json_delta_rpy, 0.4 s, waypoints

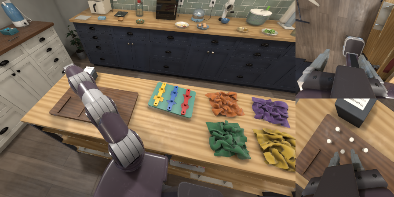R 569 -595 105, 28 -28 -92, -68 -73 1, 37. L 317 231 186, 0 0 -100, 0 -100 0, 94. Base. Head -78 51. Camera -42 -76 752, 13 -61 -78, -98 -21 0

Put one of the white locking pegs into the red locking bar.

{"right": {"position": {"x": 16.9, "y": 1.9, "z": -12.3}, "rotation": {"roll": -0.5, "pitch": -0.8, "yaw": 1.4}}, "left": {"position": {"x": -0.4, "y": 0.0, "z": 0.0}}}
